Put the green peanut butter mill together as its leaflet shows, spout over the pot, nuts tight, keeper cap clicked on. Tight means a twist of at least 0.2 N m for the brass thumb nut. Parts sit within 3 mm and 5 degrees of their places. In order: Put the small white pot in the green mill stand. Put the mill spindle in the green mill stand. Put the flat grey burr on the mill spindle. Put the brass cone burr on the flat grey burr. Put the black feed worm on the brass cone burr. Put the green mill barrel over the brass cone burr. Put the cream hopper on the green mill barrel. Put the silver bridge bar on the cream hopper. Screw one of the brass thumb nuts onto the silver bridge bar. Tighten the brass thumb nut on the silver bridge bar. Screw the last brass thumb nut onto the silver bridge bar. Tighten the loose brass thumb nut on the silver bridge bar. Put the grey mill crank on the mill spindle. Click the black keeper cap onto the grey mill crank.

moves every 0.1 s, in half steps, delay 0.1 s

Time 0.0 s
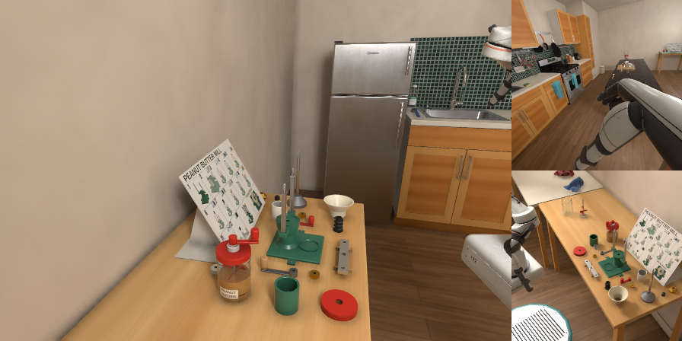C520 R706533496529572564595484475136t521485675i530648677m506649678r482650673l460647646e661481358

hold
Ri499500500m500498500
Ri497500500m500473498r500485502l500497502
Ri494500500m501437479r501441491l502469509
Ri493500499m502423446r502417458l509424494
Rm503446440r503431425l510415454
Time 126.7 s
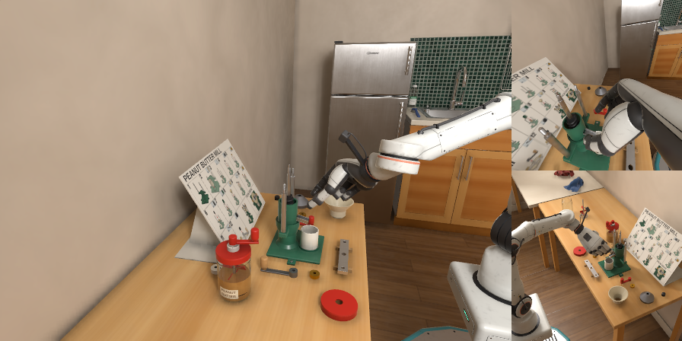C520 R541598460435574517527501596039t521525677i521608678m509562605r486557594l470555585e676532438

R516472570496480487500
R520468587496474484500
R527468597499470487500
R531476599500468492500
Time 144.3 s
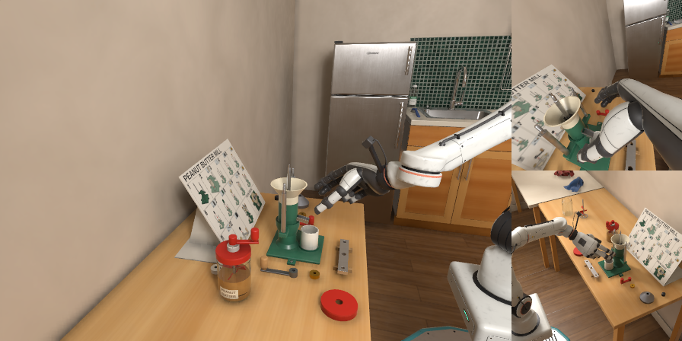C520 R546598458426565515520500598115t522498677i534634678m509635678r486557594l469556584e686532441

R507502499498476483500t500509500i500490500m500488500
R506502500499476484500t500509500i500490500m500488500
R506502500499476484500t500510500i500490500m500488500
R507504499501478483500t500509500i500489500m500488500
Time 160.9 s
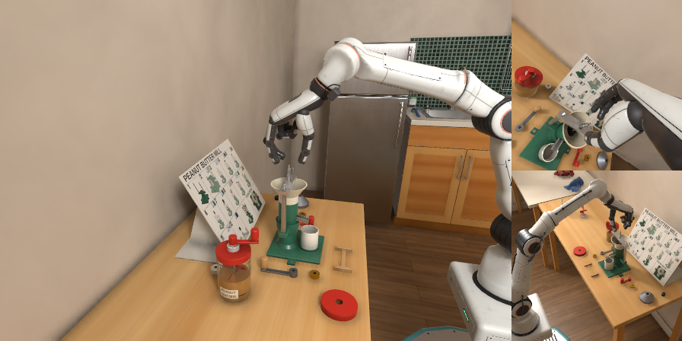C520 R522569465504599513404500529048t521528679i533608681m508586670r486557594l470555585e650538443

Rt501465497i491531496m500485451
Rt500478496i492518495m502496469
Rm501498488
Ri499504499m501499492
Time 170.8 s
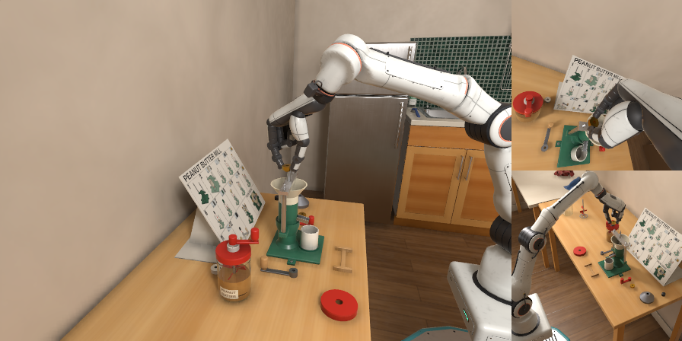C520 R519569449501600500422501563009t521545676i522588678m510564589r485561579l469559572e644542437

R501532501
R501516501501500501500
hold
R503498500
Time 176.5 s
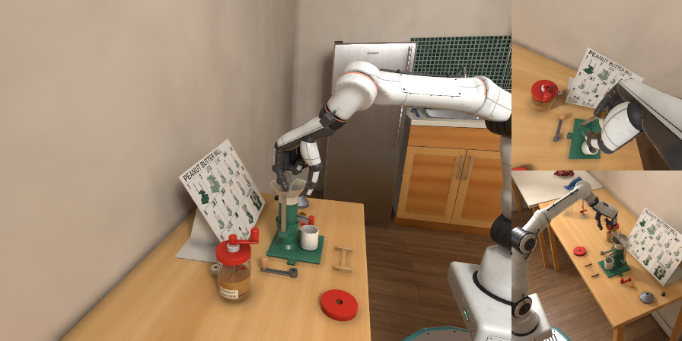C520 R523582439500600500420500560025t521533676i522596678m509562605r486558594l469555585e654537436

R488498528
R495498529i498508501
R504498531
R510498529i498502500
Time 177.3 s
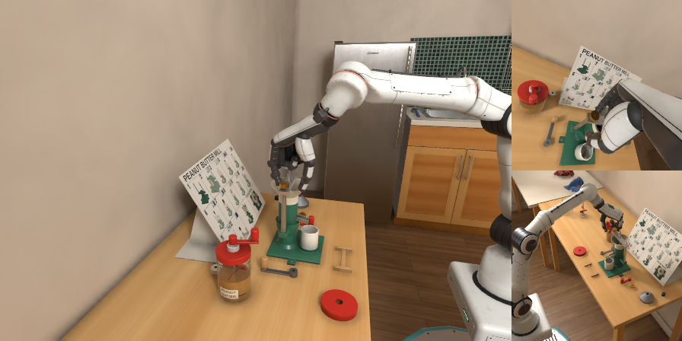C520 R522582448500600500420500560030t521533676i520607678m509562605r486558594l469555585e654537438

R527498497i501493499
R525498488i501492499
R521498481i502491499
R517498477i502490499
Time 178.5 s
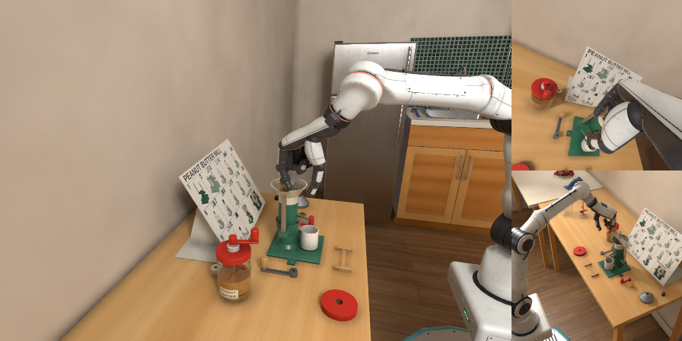C520 R526582439500600500420500560025t521533676i522597678m509562605r486558594l469555585e656536436

R480498516i499506501
R484498521
R490498525i498507500
R496498528i498507500
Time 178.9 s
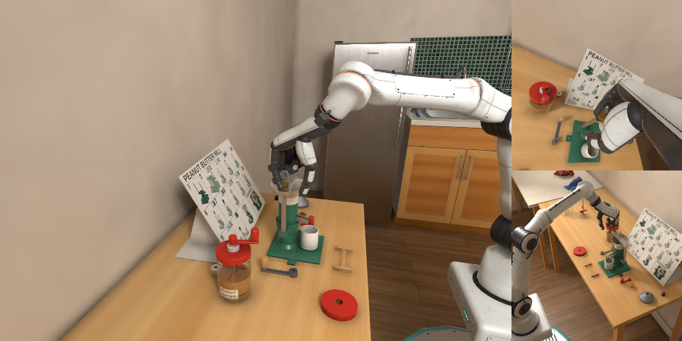C520 R521582441500600500420501560026t521533676i523598678m509562605r486558594l469555585e651538436

R503498530
R510496529
R516496520i499498500
R522498515i499497500
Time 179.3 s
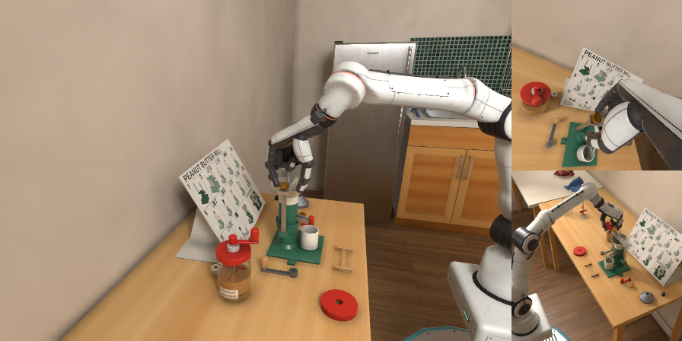C520 R520582446500600499420500560029t521533676i521606678m509562605r486558594l469555585e652538438

R525498510i499496500
R525498504i500494499
R526498495i501493499
R525498488i501492499
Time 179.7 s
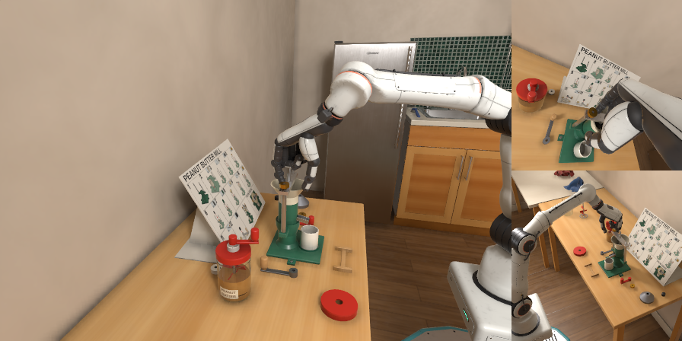C520 R525582449500600500420500560030t521532676i520606679m509562605r486558594l469555585e657536439

R522498480i502491499
R517498477i502490499
R508498471i502489499
R501498472i501496500
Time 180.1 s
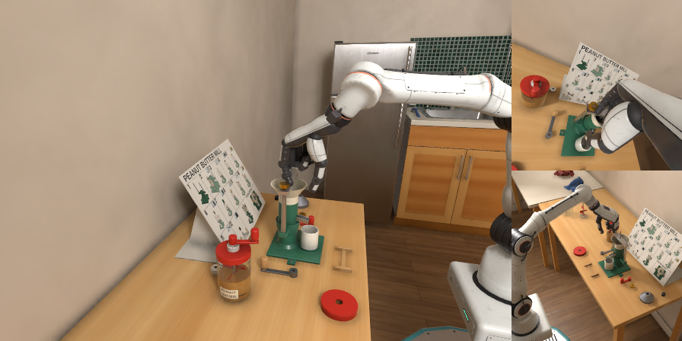C520 R529582446500600500421500561027t521532676i520600678m509562605r486558594l469555585e661535438

R494498473i501498500
R490498480i500502500
R485498487i500504500
R480500494
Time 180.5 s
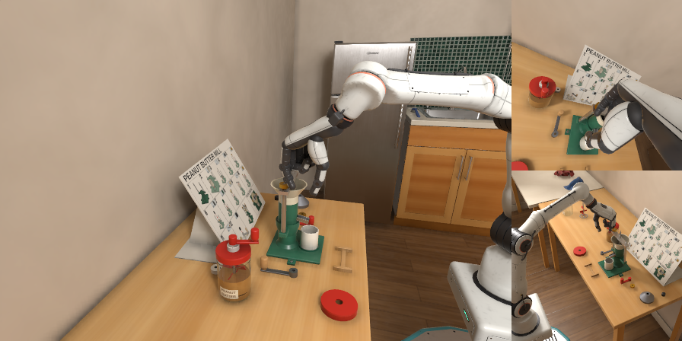C520 R528582440500600500420500560025t521533676i522596677m509562605r486558594l469555585e659535437

R479498501i499504501
R479500506i499505501
R481498515i499506501
R482498522i499507501
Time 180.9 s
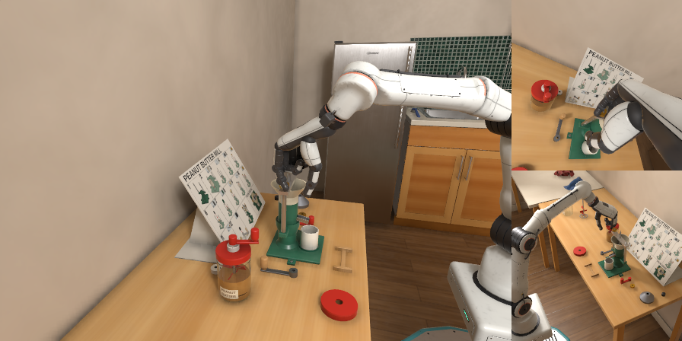C520 R523582439500600500420500560025t521533676i522596677m509562605r486558594l469555585e654537436

R489498526i498508501
R495498529i498508501
R504498531i498507501
R512498527
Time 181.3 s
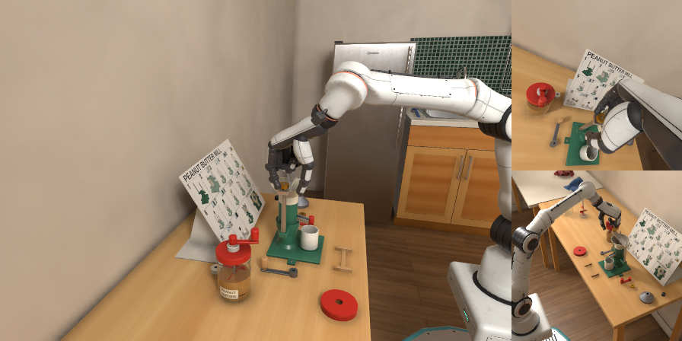C520 R520582443500600500420500560028t521533676i522603678m509562605r486558594l469555585e651538437

R516496520i499499500
R519498515i499497499
R524498508i500496499
R527498503i500495499
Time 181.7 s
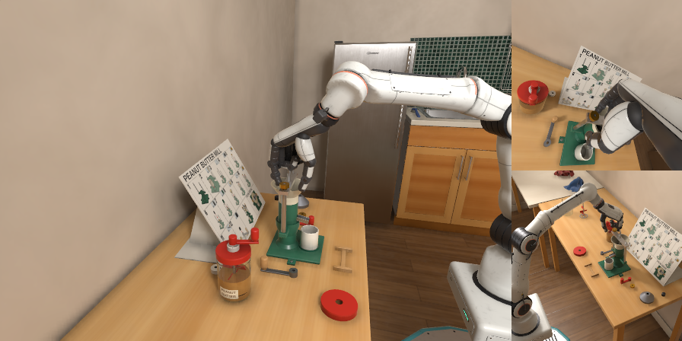C520 R522582448500600500420500560030t521533676i520606679m509562605r486558594l469555585e654537438

R526498495i501493499
R524498491i501492499
R516498491i502490499
Ri502489499
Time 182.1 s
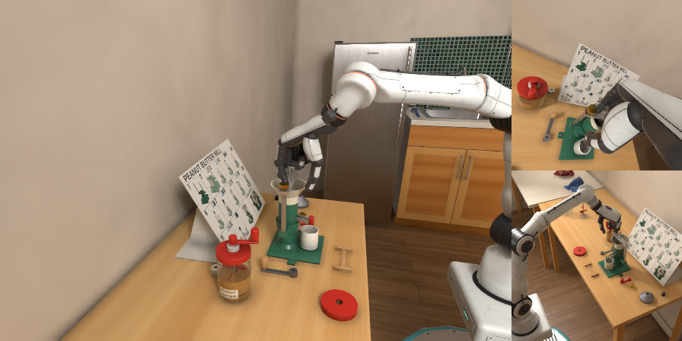C520 R527582448500600500420500560030t521532676i520607678m509562605r486558594l469555585e659535439

R503498494i502489499
Ri502490499
R503498494
R506500489i501499500
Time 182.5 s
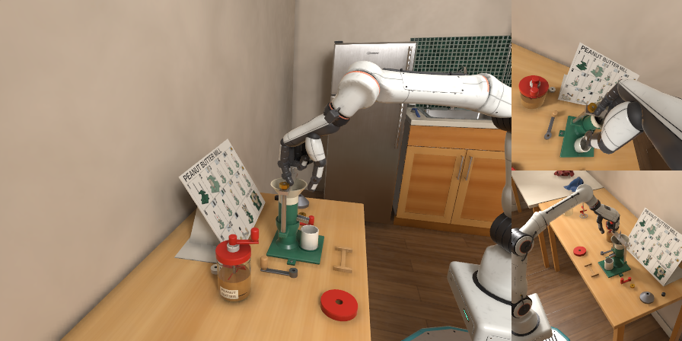C520 R528582447500600500420500561025t521532676i521596677m509562605r486558594l469555585e659535438

R509500481i501501500
R508500473500498500500
R501500472i501501501
R494498476i501503501
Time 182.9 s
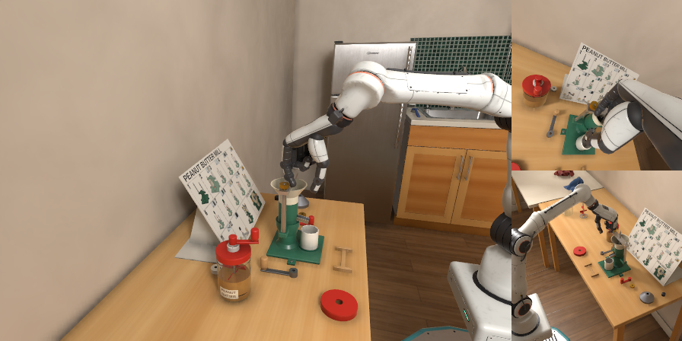C520 R530582444500600500421500561025t521533676i522596677m509562605r486558594l469555585e661535438

R488498481i500504501
R484500488i500504500
R480500494i499504500
R479498501
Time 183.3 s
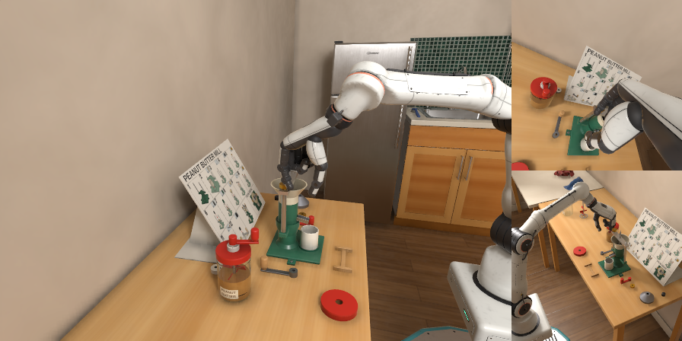C520 R527582440500600500420500560025t521533676i523597678m509562605r486558594l469555585e658536437

R479498506i499506501
R481498515i499507501
R482498522i498507501
R489498526i498508501
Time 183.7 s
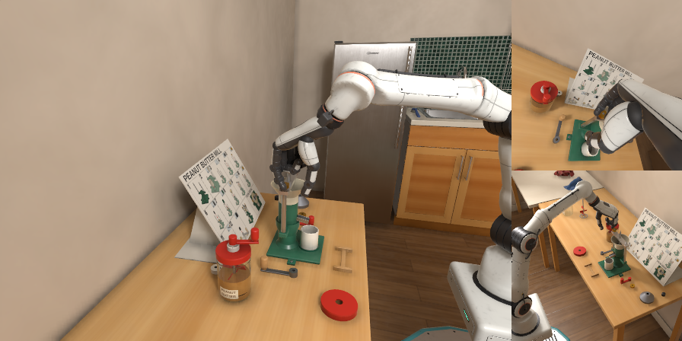C520 R522582440500600500420500560025t521533676i523597678m509562605r486558594l469555585e653538436

R496498528
R503498530
R509498527
R516498520i499498500
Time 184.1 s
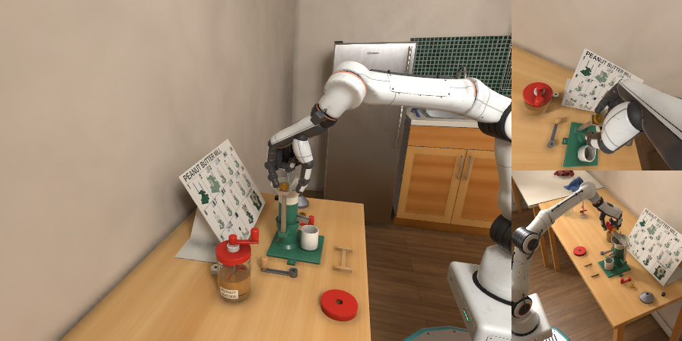C520 R520582445500600500420500560030t521533676i521606679m509562605r486558594l469555585e651538437

R521498514i499497500
R525498510i499496499
R525498504i500494499
R526498495i501492499
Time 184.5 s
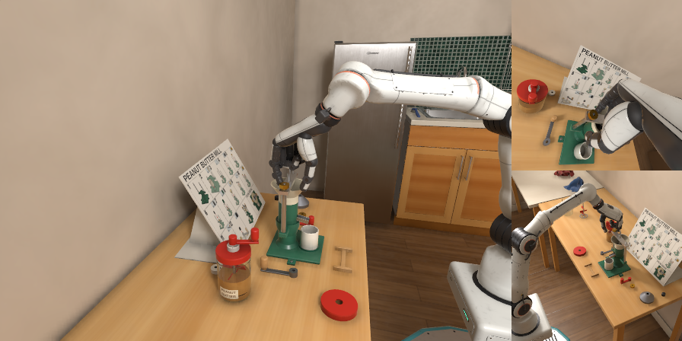C520 R524582448500600500420500560030t521532676i520607679m509562605r486558594l469555585e655537438

R525498488
R523498481i502490499
R518498475i502489499
R508498471i502489499
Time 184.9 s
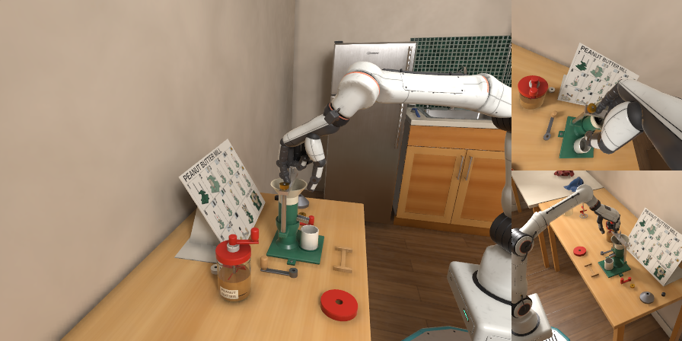C520 R528582447499600500420500561029t521532676i520605678m509562605r486558594l469555585e660535438

R501498472i502495499
R494498473
R490498480i500503500
R485498487i499504501
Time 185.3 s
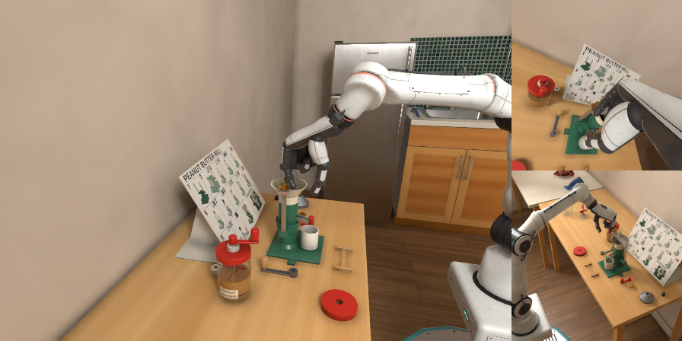C520 R529582441500600500420500560024t521532676i522595677m509562605r486558594l469555585e660535437

R480498494i499504501
R479498501
R479498506i499505501
R481498515i499506501
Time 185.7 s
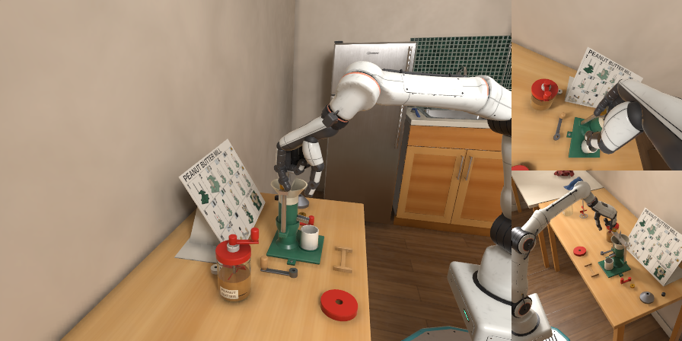C520 R524582439500600500420500560024t521533676i522596677m509562605r486558594l469555585e655537436

R482498522i499507501
R488498528i499507501
R495498529i498508501
R504498531
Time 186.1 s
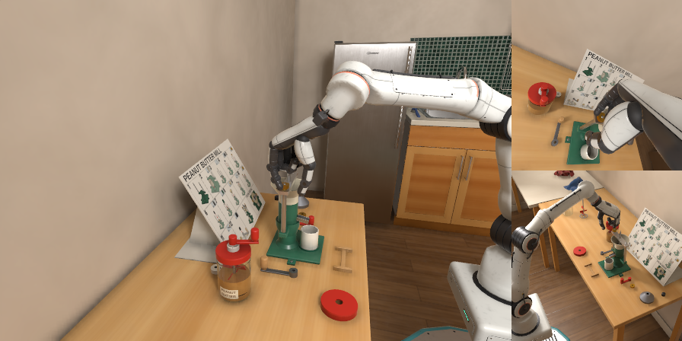C520 R520582442500600500420500559026t521533676i523598678m509562605r486558594l469555585e651538437

R510498529
R509498527i499499499
R505498526i500498499
R503498519i500497499
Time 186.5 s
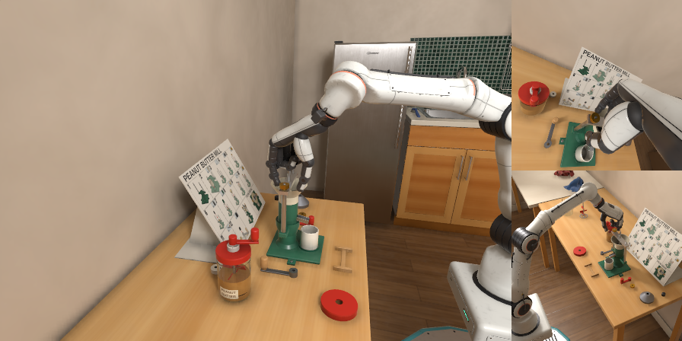C520 R521582448500600500420500560029t521533676i521605679m509562605r486558594l469555585e652538438

Ri500497500
hold
Ri500498500
hold
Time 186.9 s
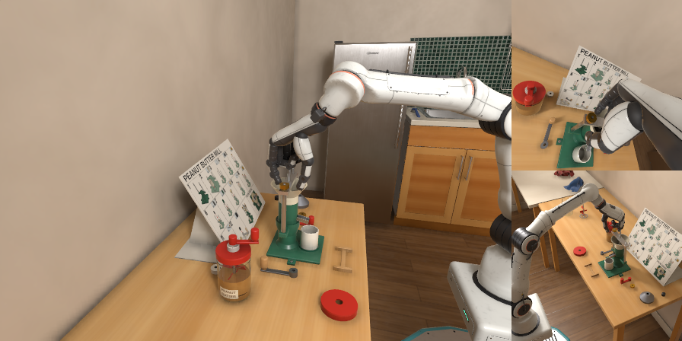C520 R521582450500600500420500560028t521532676i521602678m509562605r486558594l469555585e652538439

hold
R506498500
R510498499
R513498499
R513498499
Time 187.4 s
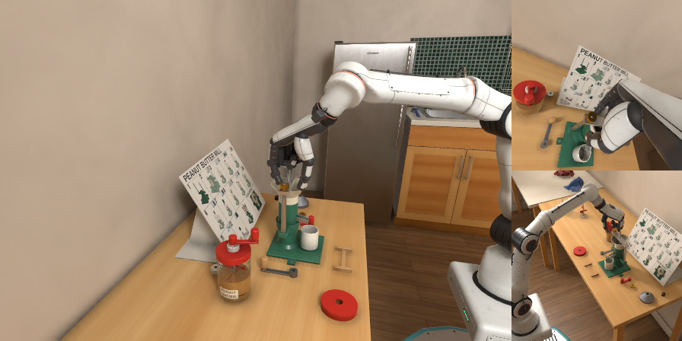C520 R522582450500600500420500560027t521532676i521602678m509562605r486558594l469555585e653537439

R514498498
R514498498
R514498498i501497500
R514498495i501496500
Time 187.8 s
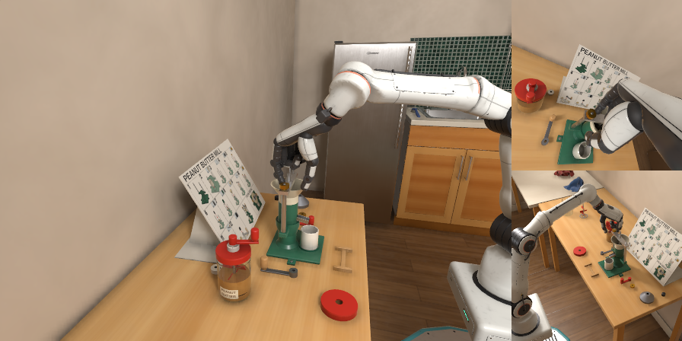C520 R524582449500600500420500560028t521532676i521603678m509562605r486558594l469555585e656536439

R513498493
R513500493i501493499
R514500492i501491499
R515498489
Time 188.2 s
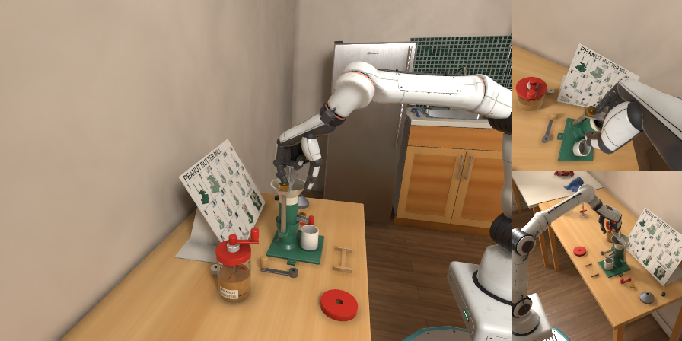C520 R526582449500600500420500560029t521532676i521606679m509562605r486558594l469555585e658536439

R510498488i502490498
R509500486i502490498
R509500486i502492499
R508500488i501497500
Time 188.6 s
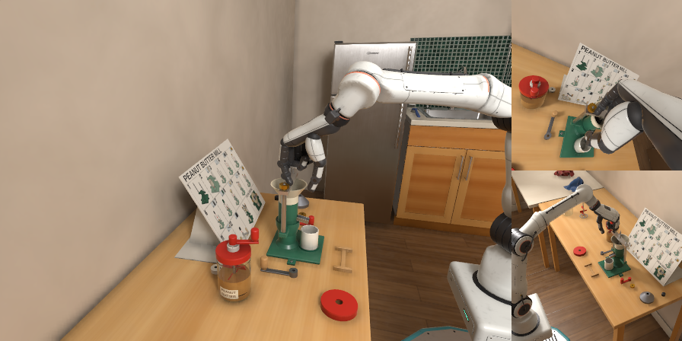C520 R528582447500600500420500561026t521532676i521598677m509562605r486558594l469555585e660535438

R505498487
R503498486i502498500
R502498485i501500500
R499498487i501502501
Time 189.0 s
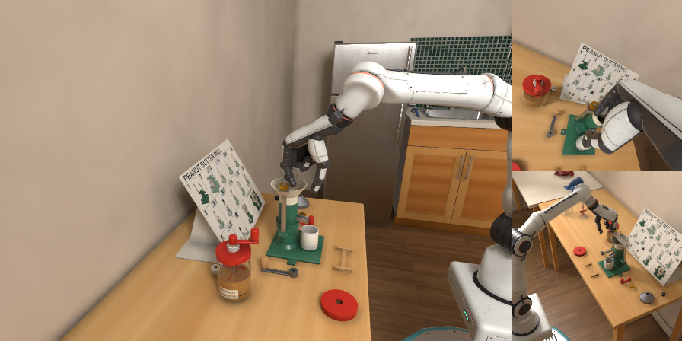C520 R529582445500600500420500561024t521533676i522595677m509562605r486558594l469555585e661535438

R499498490500500500500i500503501
R498500491i499504501
R496500490i499505500
R495500491
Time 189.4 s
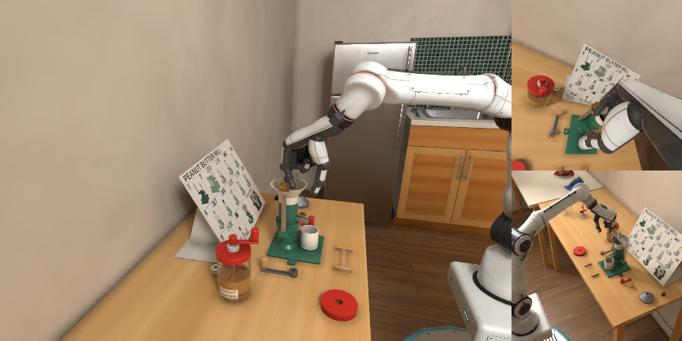C520 R529582442500600500420500561025t521533676i522597678m509562605r486558594l469555585e660535437

R493500495i499506500
R492500497i499505501
R492500497i499506501
R490500498i499507501
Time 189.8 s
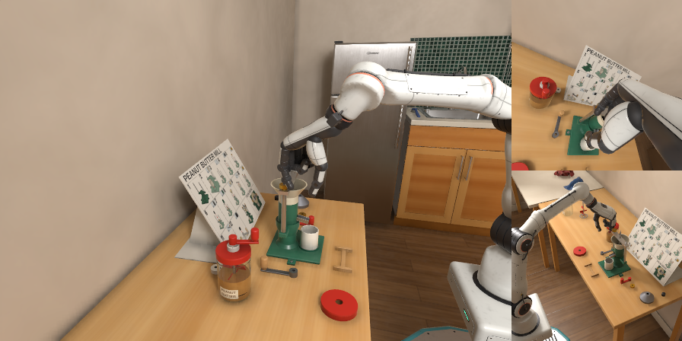C520 R527582440500600500420500561025t521533676i522598677m509562605r486558594l469555585e658536437

R489498502i499507501
R488498505i499508501
R487498507i499509501
R488498508i499510502
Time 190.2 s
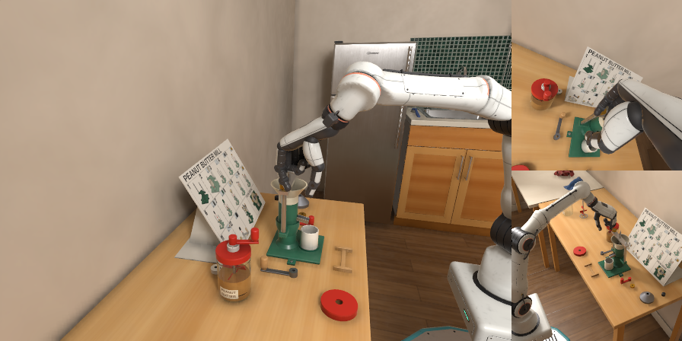C520 R525582439500600500420500560025t521533676i522597677m509562605r486558594l469555585e656537436

R491498511i498511502
R492500512
R492500515
R492498515
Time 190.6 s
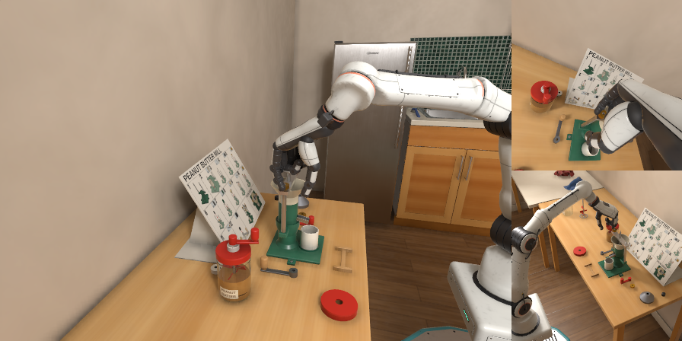C520 R522582439500600500420500560027t521533676i522602679m509562605r486558594l469555585e653537436

R495498515
R498498515i498504499
R498498515i498501499
R498498515i498498499
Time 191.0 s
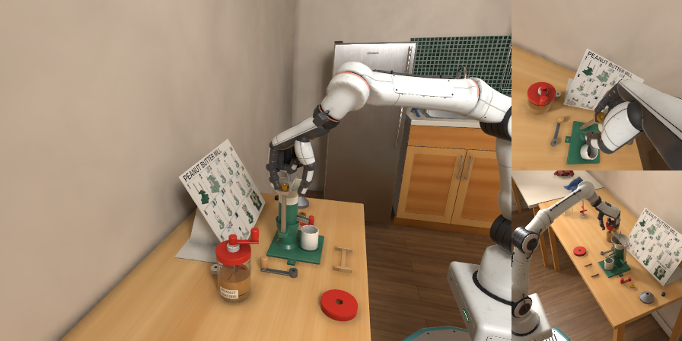C520 R521582442500600500420500560030t521533676i521607679m509562605r486558594l469555585e651538437

R501498516i499497499
R504498516i500496499
R505496514i500495500
R507496513i500495500
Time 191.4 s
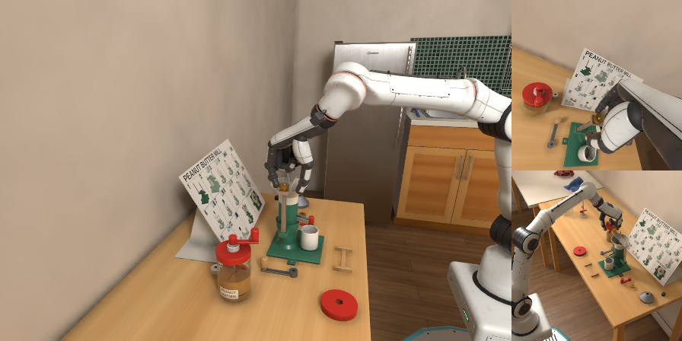C520 R520582445500600500420500560030t521532676i520606678m509562605r486558594l469555585e651538437

R508498512i500494500
R509498510i501494499
R509498510i501493499
R512498510i501493499
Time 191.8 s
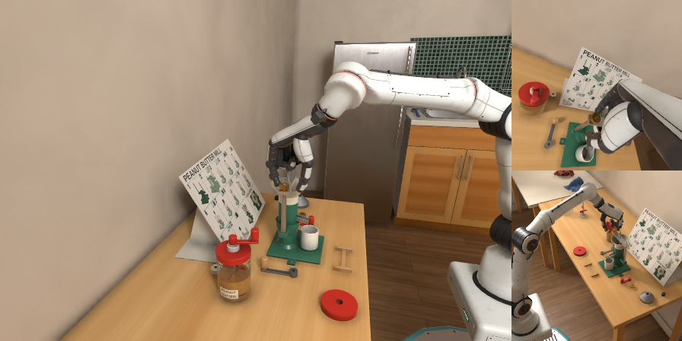C520 R521582447500600500420500560029t521532676i521604678m509562605r486558594l469555585e652538438

R515498508i500492499
R515498505
R515498502i501491499
R515498502
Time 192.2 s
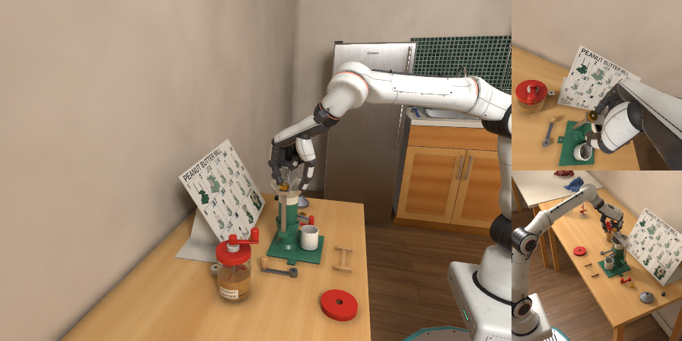C520 R522582448500600500420500560029t521532676i520604678m509562605r486558594l469555585e654537438

R516498499i501490499
R516498496i501489499
R516498494
R514498492i502489498
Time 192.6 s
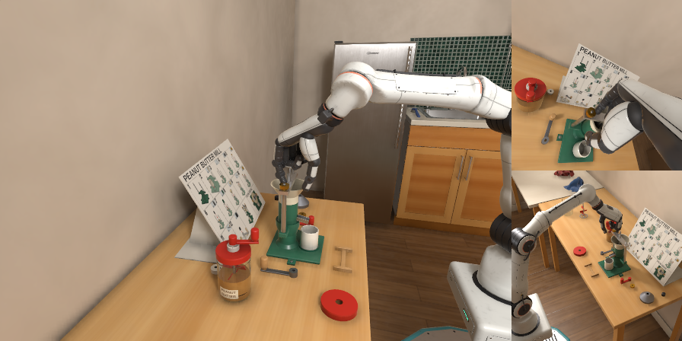C520 R525582449500600500421500561028t521532676i520603678m509562605r486558594l469555585e657536439

R513498491
R513498488i502490498
R511498485i502492499
R509498489i501500500
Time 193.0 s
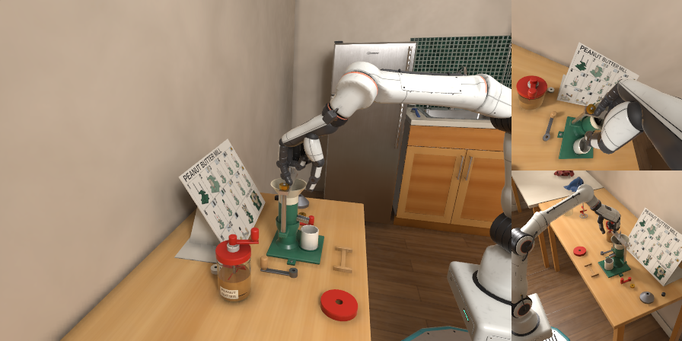C520 R527582448500600500421500561024t521532676i522594677m509562605r486558594l469555585e659535438

R509500489i501501501
R508500488i501502501
R505498485
R502498485i501501500
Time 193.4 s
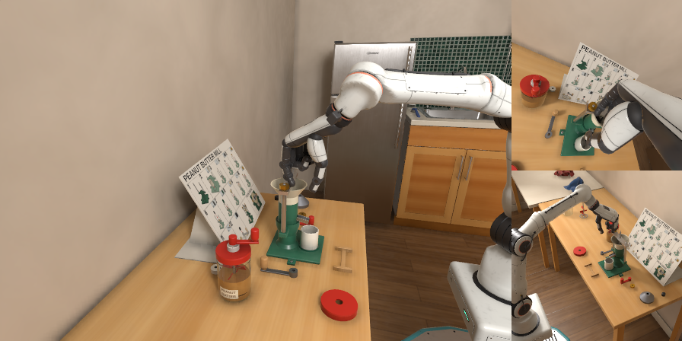C520 R529582446500600500421500561025t521533676i522597678m509562605r486558594l469555585e660535438

R501498483i501502500
R499498487
R498498489i500505500
R495498488i500505501
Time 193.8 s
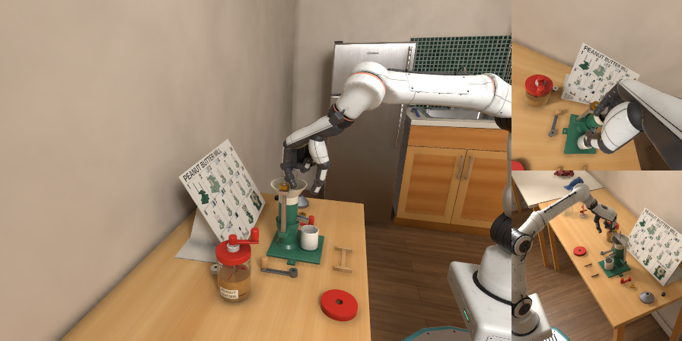C520 R529582443500600500421500561025t521533676i522596678m509562605r486558594l469555585e660535438

R495498488i499506501
R495500491i499506501
R493500495
R492500497
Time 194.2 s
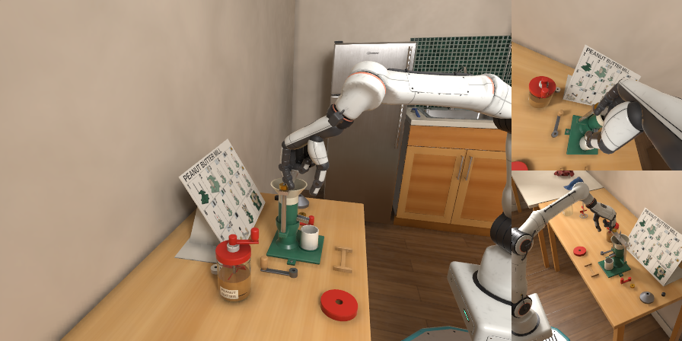C520 R528582440500600500420500561026t521533676i522599678m509562605r486558594l469555585e659535437

R489500497i499506501
R487500498
R489500502i499508501
R488500505
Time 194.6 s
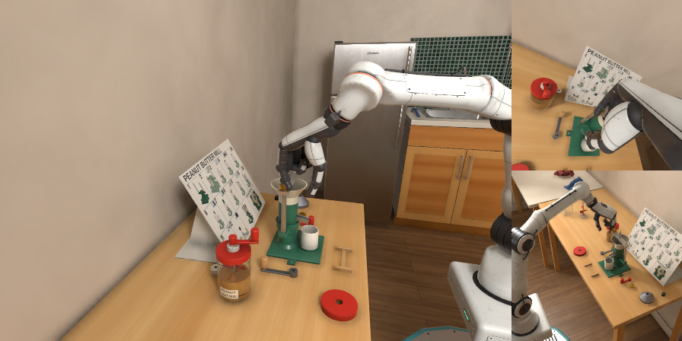C520 R526582439500600500420500561025t521533676i522597678m509562605r486558594l469555585e657536437

R487500507i499510501
R487498507i499512501
R488498511i499513501
R488498514i499515502
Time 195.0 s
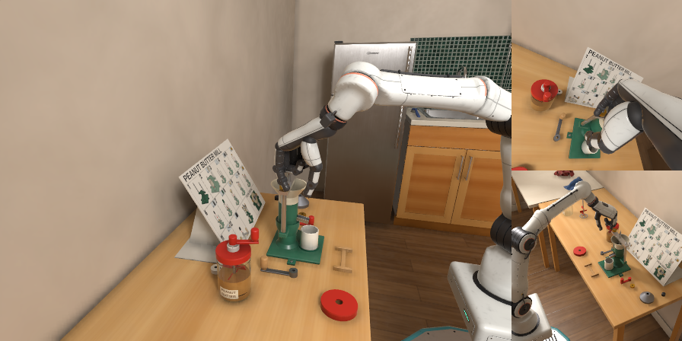C520 R524582439500600500420500560024t521533676i522595677m509562605r486558594l469555585e654537436

R487498515i498517502
R489498515i497516502
R492498518
R495498521
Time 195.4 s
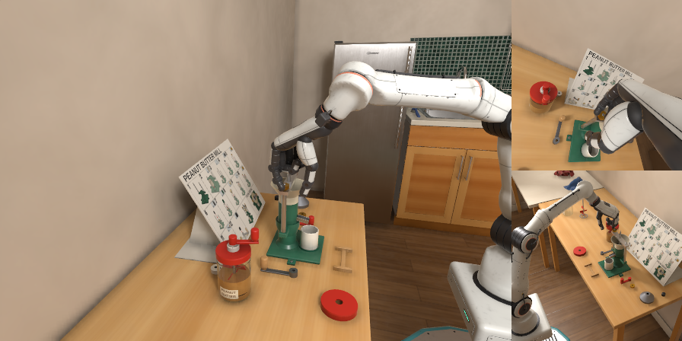C520 R522582440500600500420500560026t521533676i523599678m509562605r486558594l469555585e652538436

R498500515
R498498510i500493499
R500498511i501489499
R502498514
